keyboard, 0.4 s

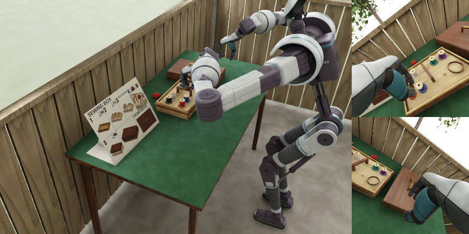R 334 937 2006, 1 100 0, -86 1 50, 49, tips 21 23 153, 30 93 154, 6 92 154. L 88 983 1697, 0 100 0, 87 0 -49, 7, tips 22 -43 153, 30 -73 154, 5 -69 155. Base. Camera 1158, 0 58 81, 100 -1 0

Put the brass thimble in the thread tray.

R> a27 f9 w16 z5 thumb 0 -3 0 index 0 1 0 middle 0 3 0 L> d11 f9 w32 q1 x7
